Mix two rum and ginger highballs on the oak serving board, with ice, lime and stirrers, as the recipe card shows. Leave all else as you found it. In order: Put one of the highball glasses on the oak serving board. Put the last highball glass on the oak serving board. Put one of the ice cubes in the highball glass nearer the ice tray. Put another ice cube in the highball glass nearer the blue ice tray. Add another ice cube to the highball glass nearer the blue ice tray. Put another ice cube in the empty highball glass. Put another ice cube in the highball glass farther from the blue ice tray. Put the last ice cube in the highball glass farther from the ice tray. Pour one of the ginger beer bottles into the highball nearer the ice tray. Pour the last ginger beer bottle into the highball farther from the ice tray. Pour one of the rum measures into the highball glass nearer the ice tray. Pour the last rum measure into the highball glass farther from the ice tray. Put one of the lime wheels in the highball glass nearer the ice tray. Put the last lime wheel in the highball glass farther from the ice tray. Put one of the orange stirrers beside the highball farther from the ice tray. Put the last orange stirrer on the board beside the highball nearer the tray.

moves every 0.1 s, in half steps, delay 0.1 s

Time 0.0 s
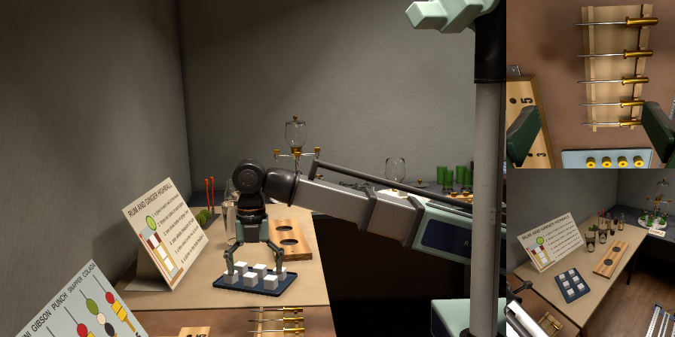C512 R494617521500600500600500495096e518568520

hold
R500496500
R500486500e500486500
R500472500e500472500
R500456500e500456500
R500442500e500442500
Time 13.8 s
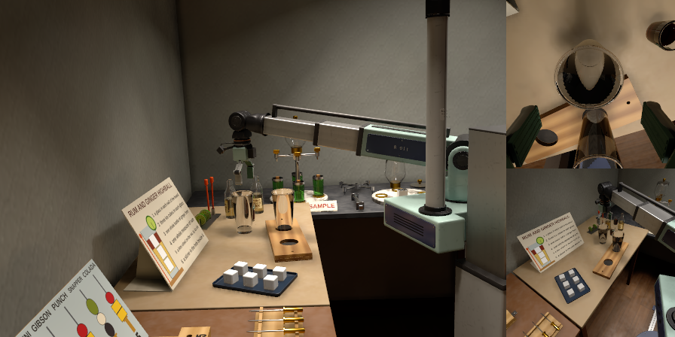C512 R484607711501600500539500592096e506554701

R493504502
hold
hold
hold
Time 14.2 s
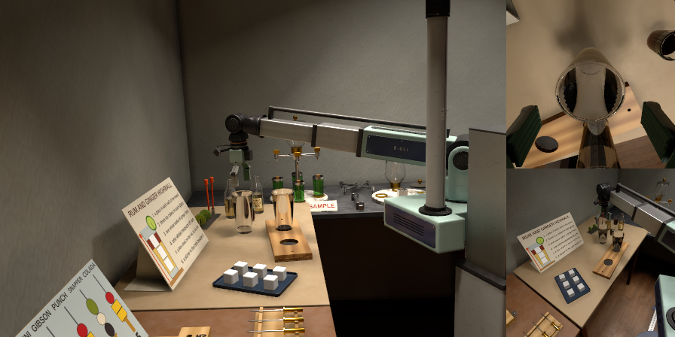C512 R483608712500600500539500592096e505554701

R500516500
R500532500
R500556500
R500572500
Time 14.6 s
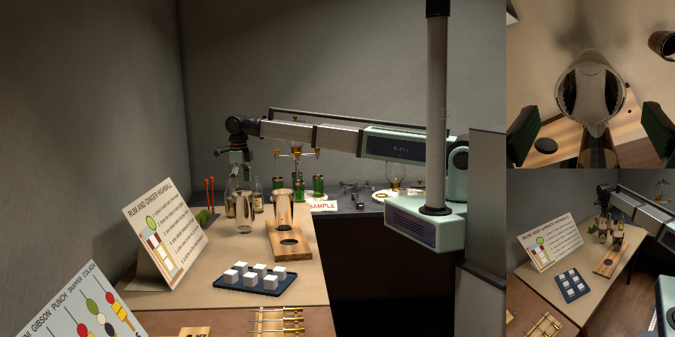C512 R483611712500600500539500592096e505558701

R501570498
R500558500
R500536500
R500520500
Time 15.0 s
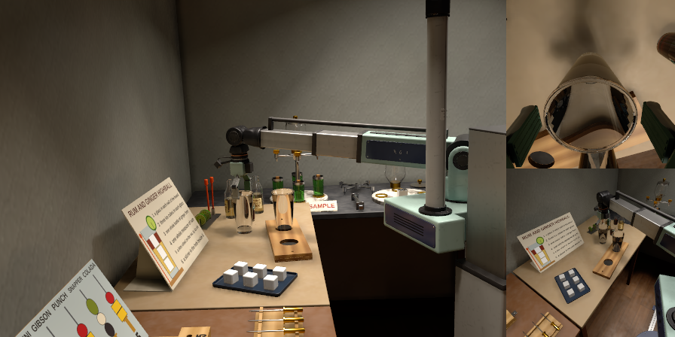C512 R483622712500600500539500592096e505566701

hold
R500502500500498500473
hold
hold
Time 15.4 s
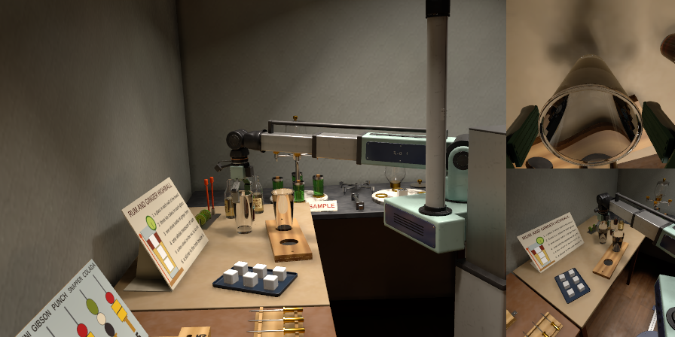C512 R483623712500600500538500592095e505567701

hold
hold
hold
hold
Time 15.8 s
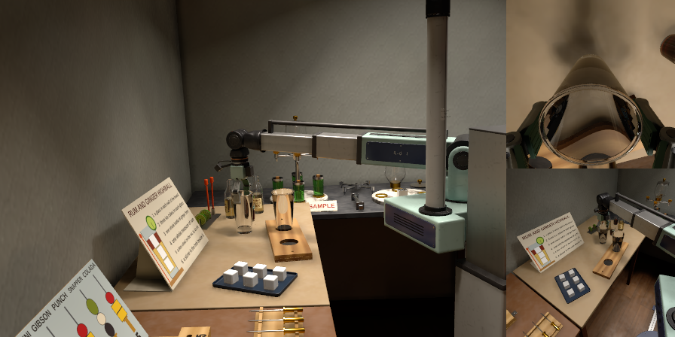C512 R483623712500600500538500592080e505567701

hold
R501482496
R501462488
R505444460
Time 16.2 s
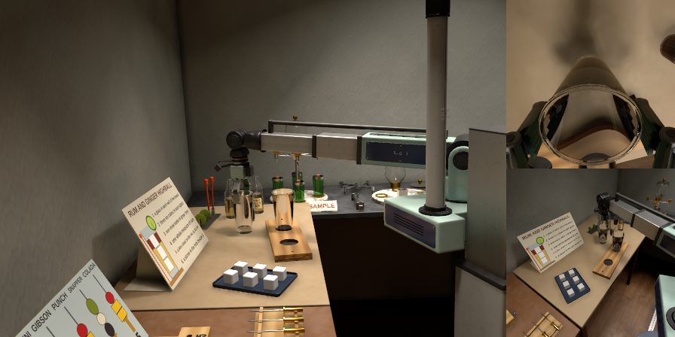C512 R483622712500600500538500592080e505565701

R511436428
R522442398
R534452383
R549466377
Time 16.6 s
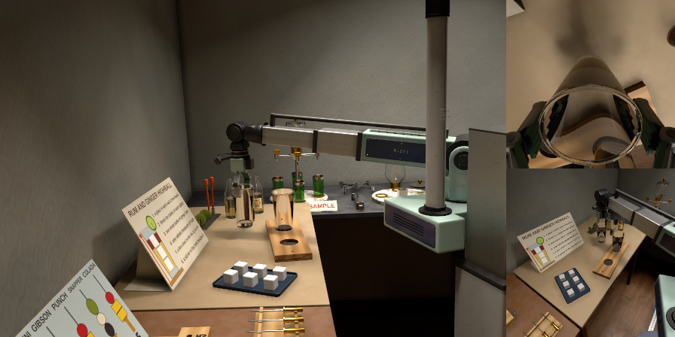C512 R485613700500600500538500592080e508558689

R561474378
R572484383
R583490389
R592494398
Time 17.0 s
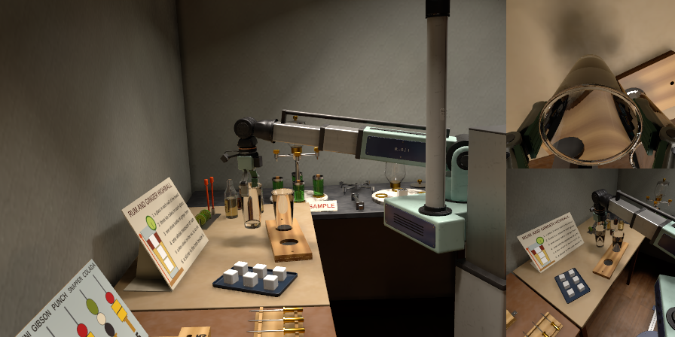C512 R494609681500600500538500592080e520556671

R602500407
R607506419
R610510432
R592514450
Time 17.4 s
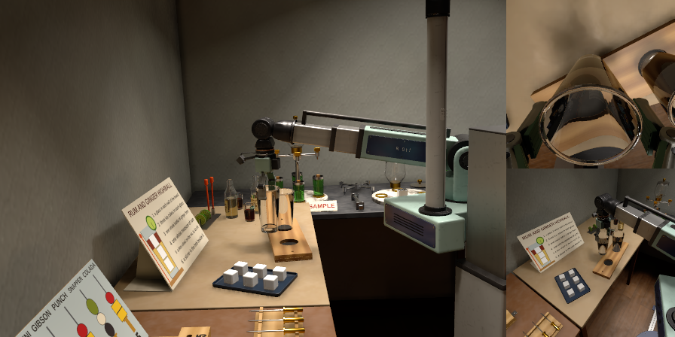C512 R510609666500600500538500592080e536557659

R572516467
R542514483
hold
hold
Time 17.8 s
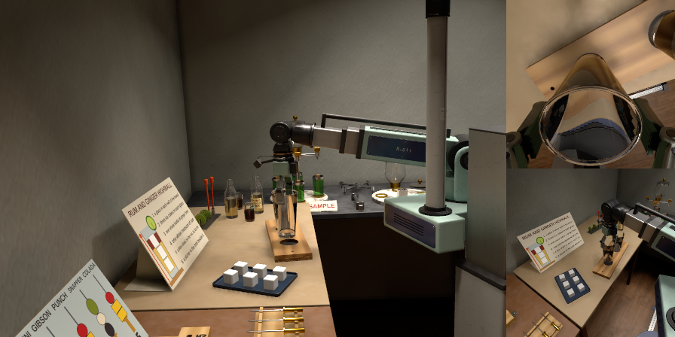C512 R522612661500600500538500592080e546559655

hold
hold
R502514499
R502530499
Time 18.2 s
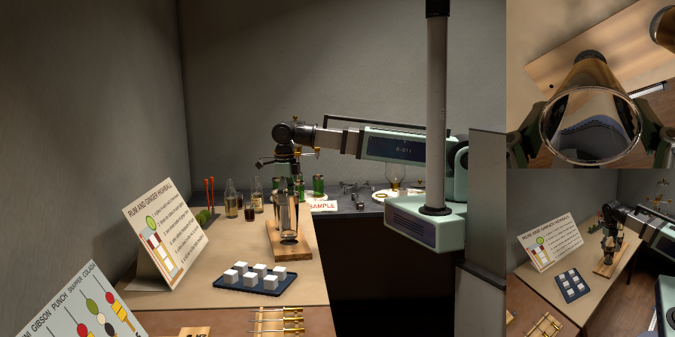C512 R522612661500600500538500592080e546559655

R501540498
R501540498500500500516
R500528500
hold
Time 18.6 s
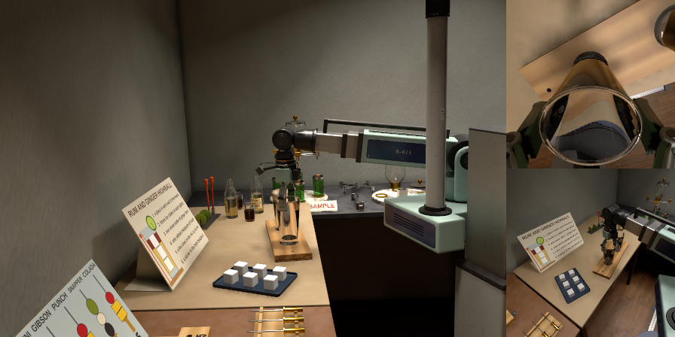C512 R522619660500600500538500592087e546565655

R500506500
hold
hold
hold
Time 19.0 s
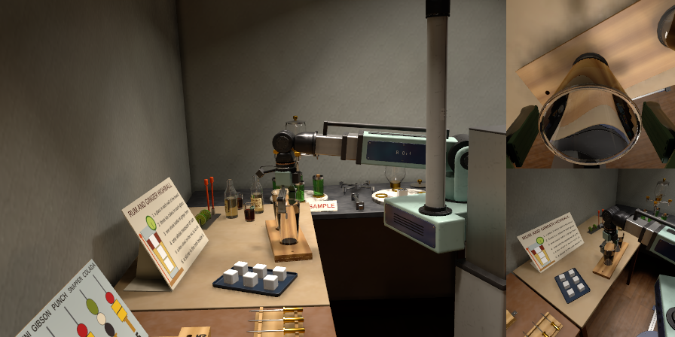C512 R522620660500600500538500592096e546565655

R500478500
R499456498
R492436479
R482432455500502500460
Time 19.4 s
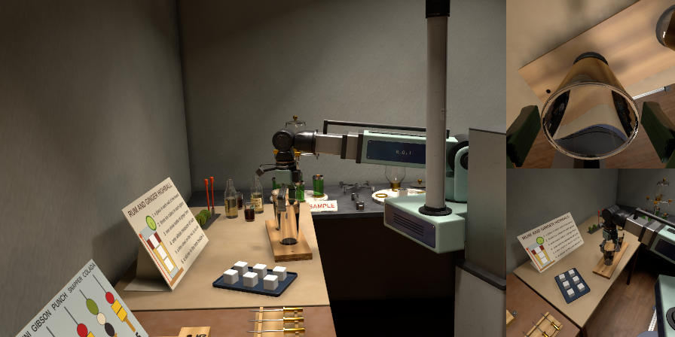C512 R522614660500600500538500592096e546561654

R465450421500502500460
R452474392500502500460
R445500375500502500460
R443518369500504500471
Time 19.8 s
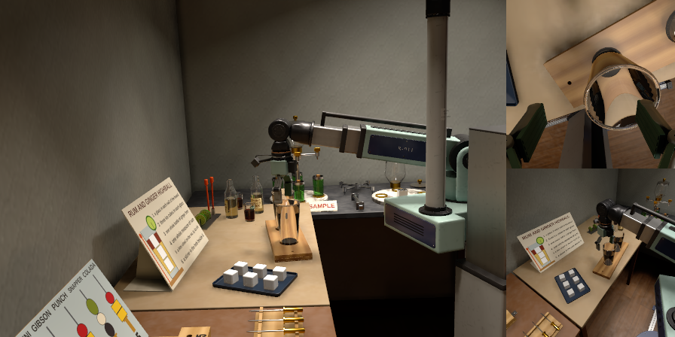C512 R516608648500600500539500592065e539556642

R443532367
R443542369500504500500
R444552371
R445560374498504501500
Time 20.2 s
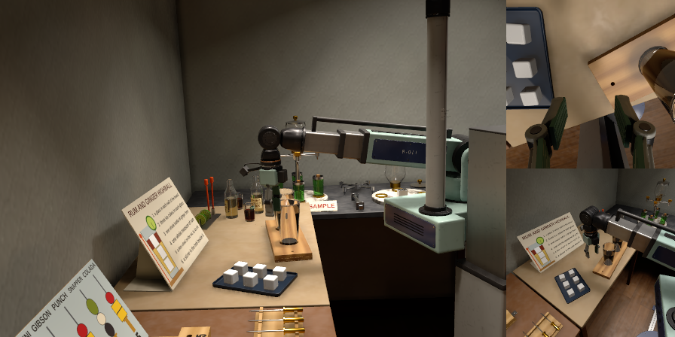C512 R506614624501600501541499591049e530561624

R449572381498504501500
R454578393
R465578419
R476568447
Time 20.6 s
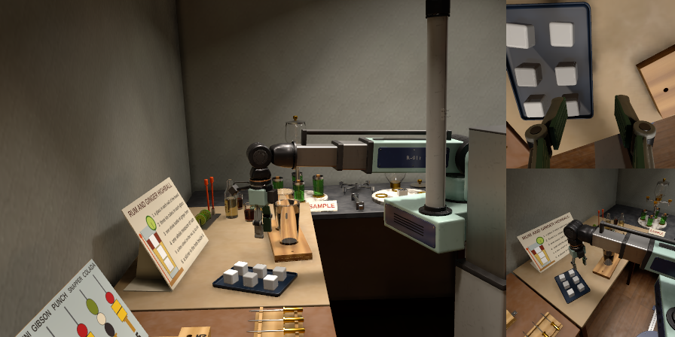C512 R499625608500600500543500590049e523570610

R489546472
hold
R499508496
hold
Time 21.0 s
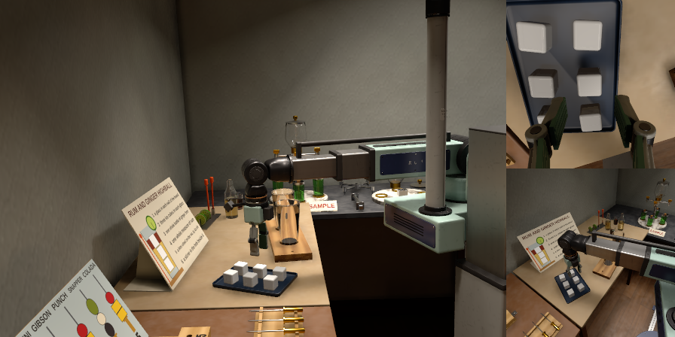C512 R497632603500600500543500590049e521575607

hold
R498514501500502500500
R498530501
R498552501500504500500
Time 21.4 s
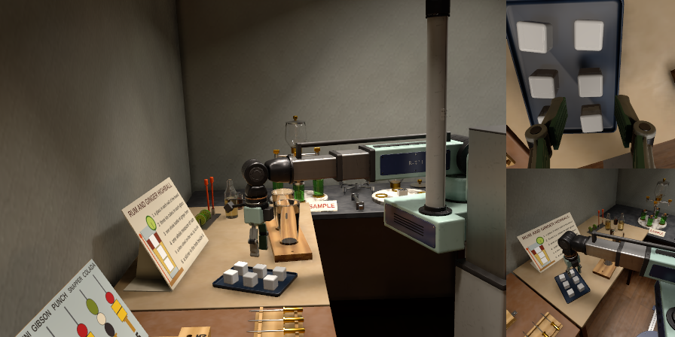C512 R497633603500600500543500590049e521577607

R498566501500504500500
R498564501
R499554502
R500534500
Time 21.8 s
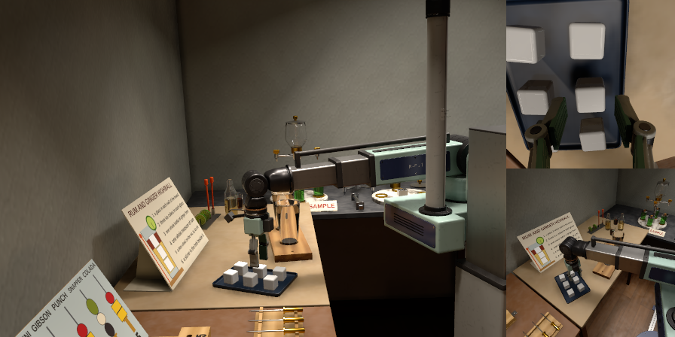C512 R496643603500600500545500589049e521585607

hold
hold
R500500500500500500472
hold
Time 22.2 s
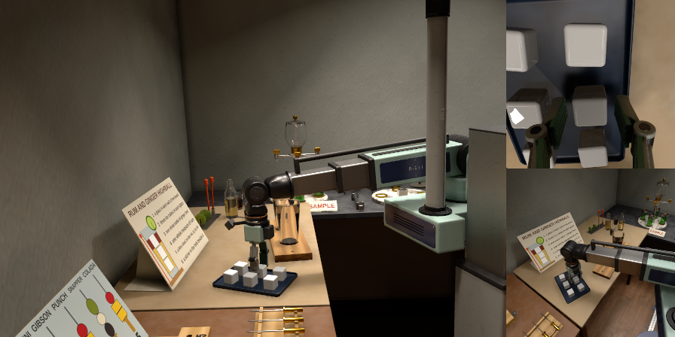C512 R496646603500600500545500589049e521587607

hold
R500500500
hold
hold
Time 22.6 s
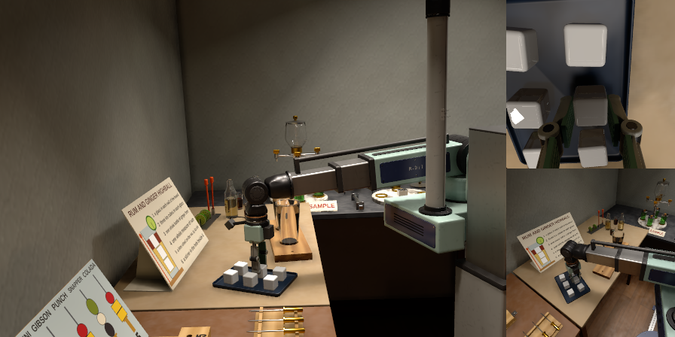C512 R496646603500600500545500589032e521587607

hold
hold
R500478500
R501454502
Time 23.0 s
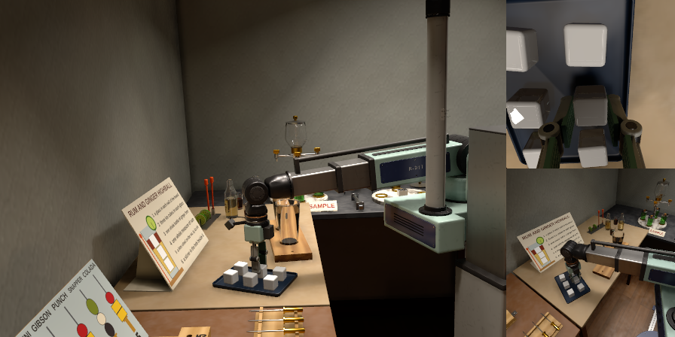C512 R496646603500600500545500589032e521586607

R508418515
R514396531
R522382552
R532382570
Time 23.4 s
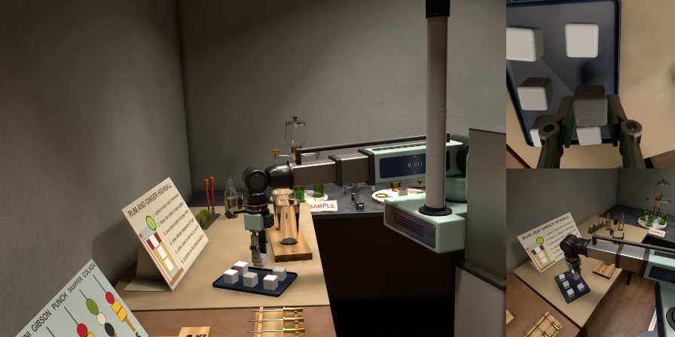C512 R498633606500600500545500589032e523574611

R539390587
R545400596
R548410606
R550420613
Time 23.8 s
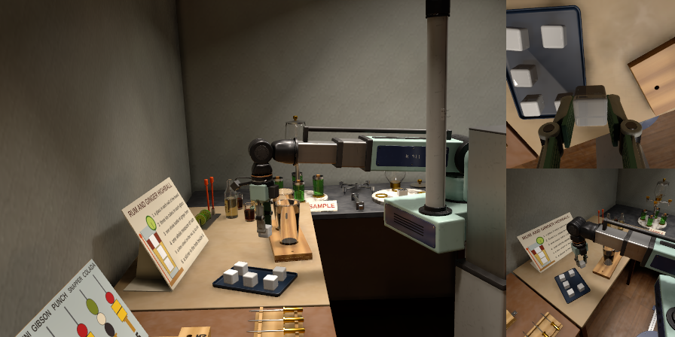C512 R505613622500600499545501589032e529560623

R553430618
R556438623
R557450625
R559464628
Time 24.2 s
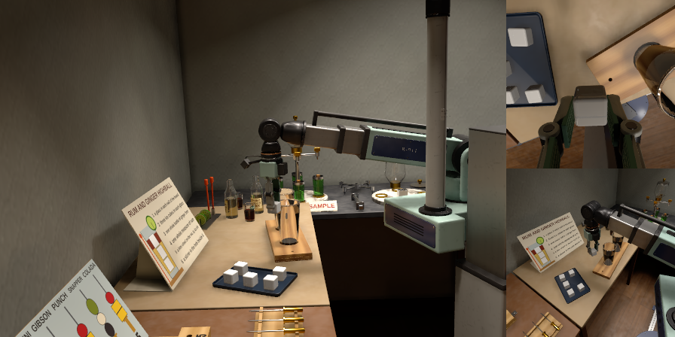C512 R512604638500600499545501589032e538551639

R554488620
R548516606
R533552572
R519580541
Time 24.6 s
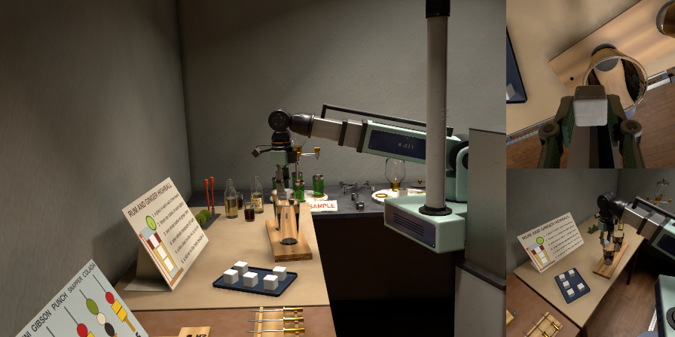C512 R521602657500600499545501589032e545552653

R508586517
R503574505502500501510
R502548501502500501505
hold
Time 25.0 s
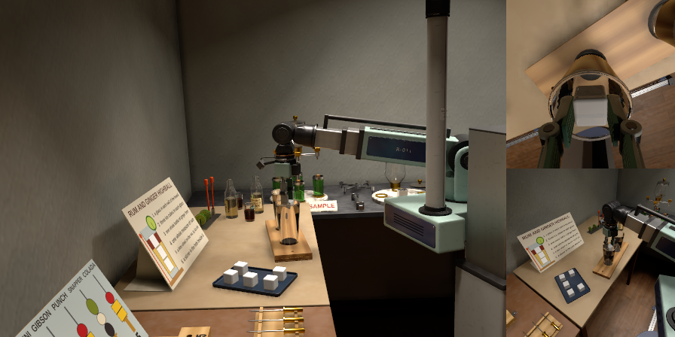C512 R522615660500600500545500589032e546562655

hold
hold
hold
hold
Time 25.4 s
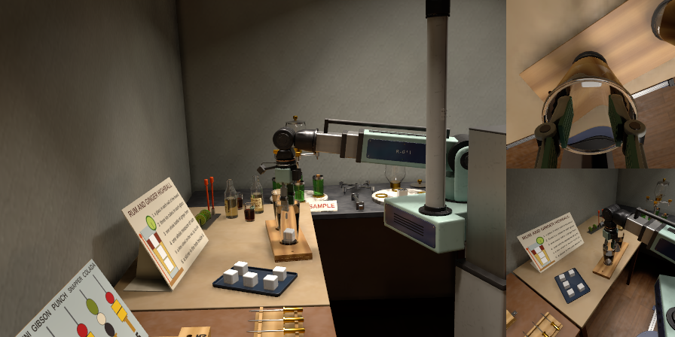C512 R522617660500600500545500589037e546563655

R500480500
R498460499
R490438491
R480432477
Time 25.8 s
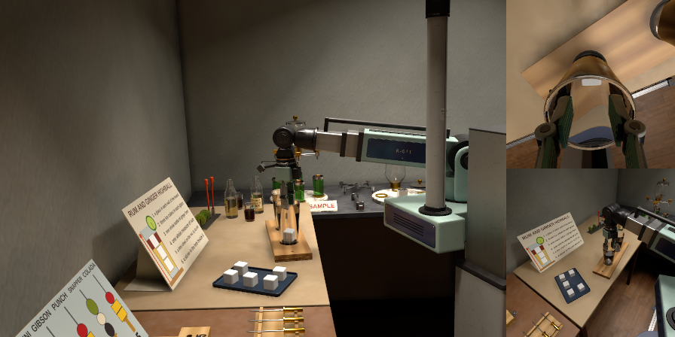C512 R522613660500600501545500589037e546559654

R461446449498502499500
R441468424498502499512
R426494405
R418514397500502500500
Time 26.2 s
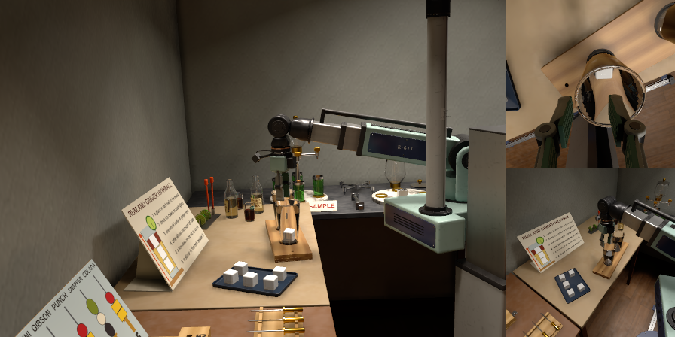C512 R514605650500600500546500589038e538553647

R416528394
R418538397
R420544397499502502500
R419550399
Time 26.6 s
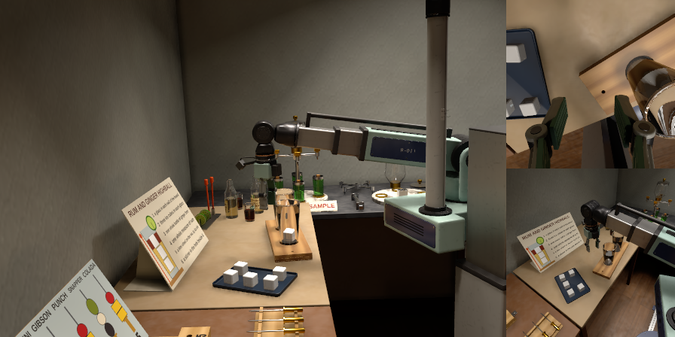C512 R501611634500600501546499589049e525557633

R423558400
R424564405498502499500
R430572411
R438578421
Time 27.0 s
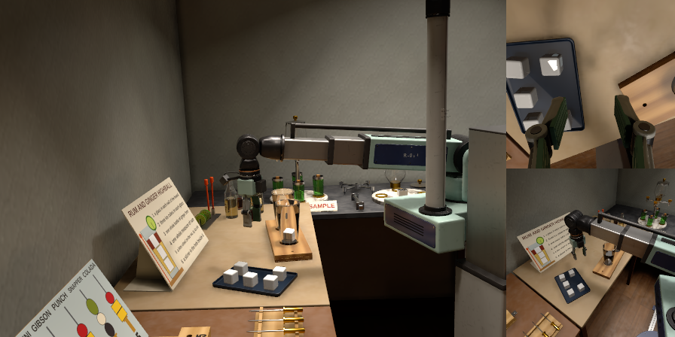C512 R488621618500600500547500588049e513566620

R455574441499502502500
R471562462
R485540481
hold
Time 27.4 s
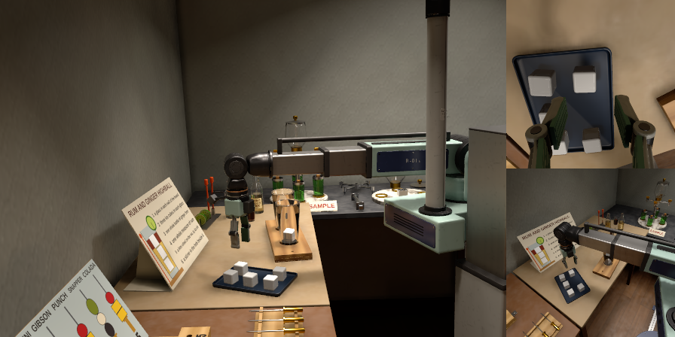C512 R483630611500600500548500588049e507574613

hold
hold
hold
R500516500500498500500
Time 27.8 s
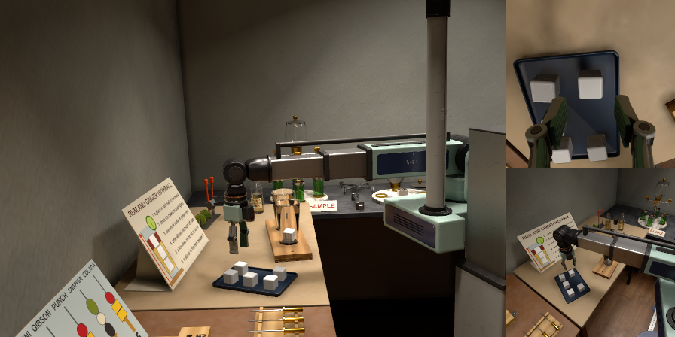C512 R482632610500600500548500588049e507575613

R501532498
R501552498500496500500
R502566499
R502564499
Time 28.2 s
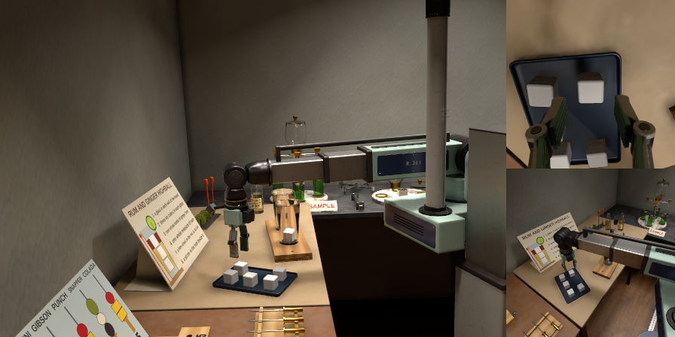C512 R482637610500600500547500588049e507581613

R502554501
R500534500
hold
hold
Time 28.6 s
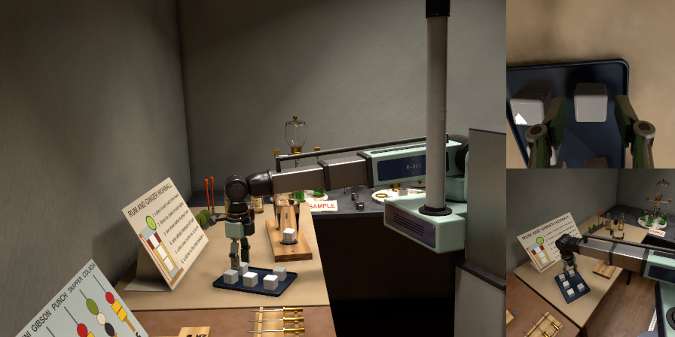C512 R482646610500600500546500589049e507587613

R500502500500500500472
hold
hold
hold
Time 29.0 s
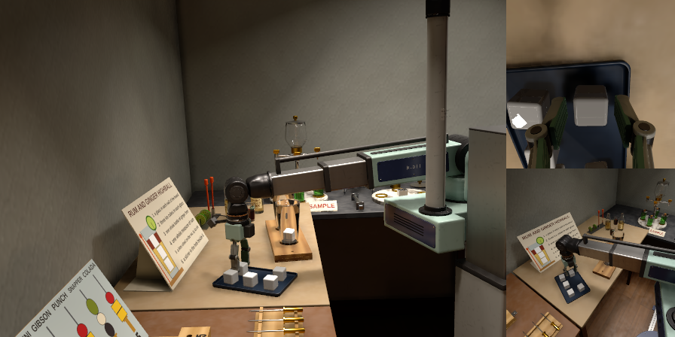C512 R482646610500600500546500589037e507587613

hold
hold
hold
hold
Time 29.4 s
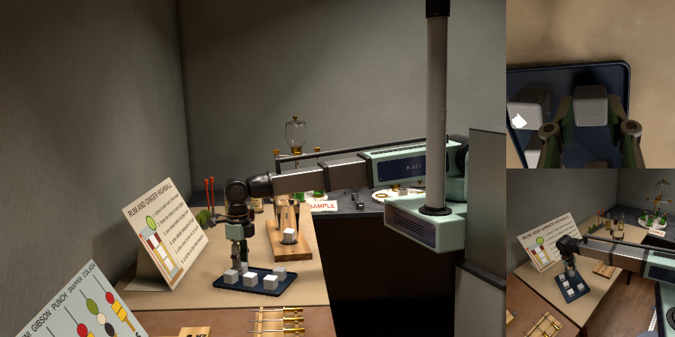C512 R482646610500600500546500589032e507587613

R500478500
R503452503
R511418514
R521394527
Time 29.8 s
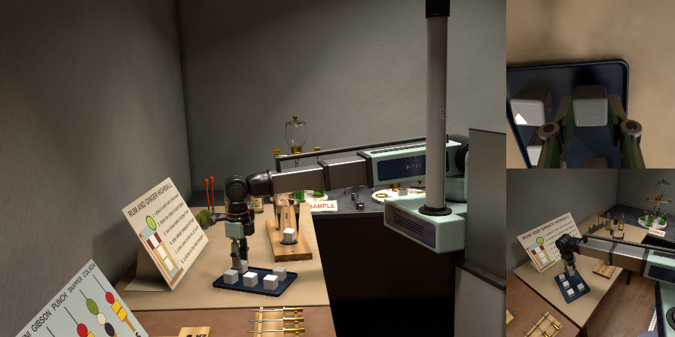C512 R483640610499600500546500589032e508582613

R537382546
R548382562
R561390576
R569400585
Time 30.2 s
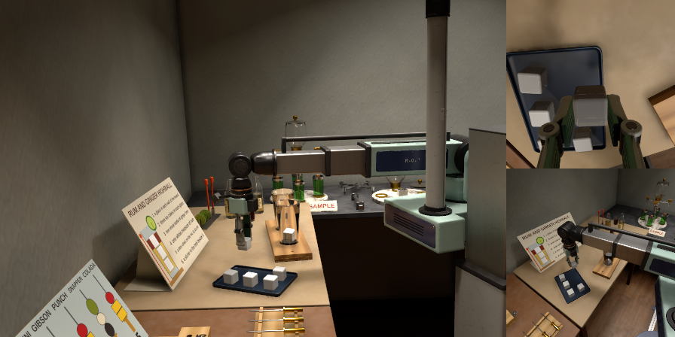C512 R488623617499600500546500589032e515566621

R575410593
R580420598501500498500
R582430603
R584438606
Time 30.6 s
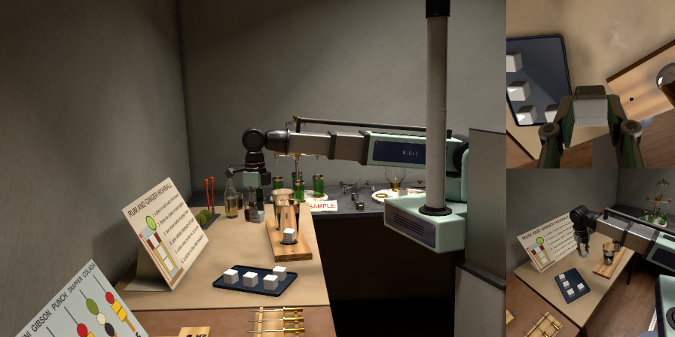C512 R502607634500600500546501589032e527555634

R586450611
R588464611
R584488606
R575514593
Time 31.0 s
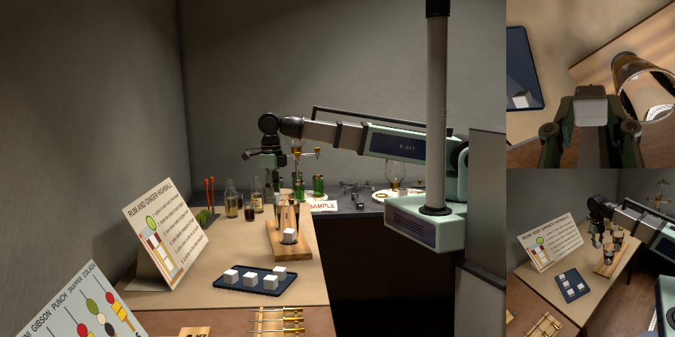C512 R514601650500600499546501589032e540549648

R552552565
R529580536
R513586514
R503574503502500501510
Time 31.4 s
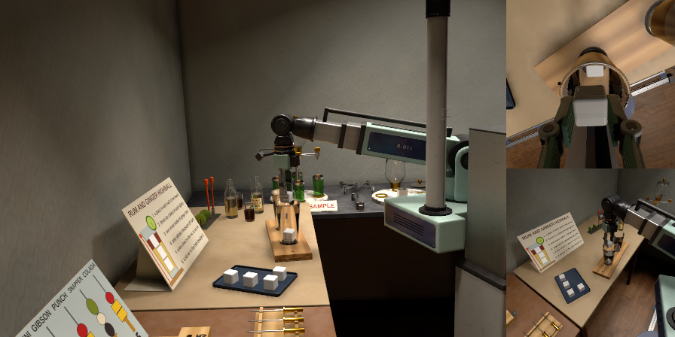C512 R522609660500600500546500589032e546558655

R502546501500500500505
R500524500
hold
hold
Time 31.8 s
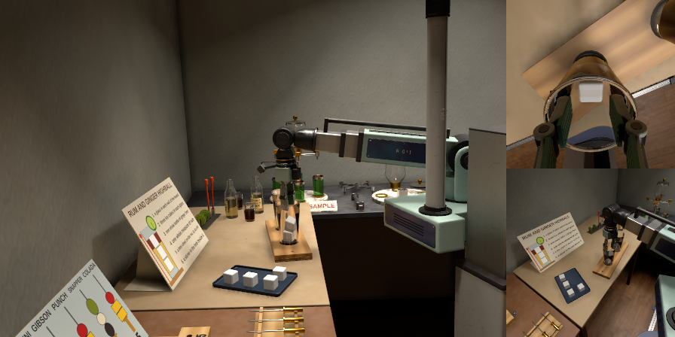C512 R522617660500600500546500589037e546563655

hold
hold
R500480500
R501460498
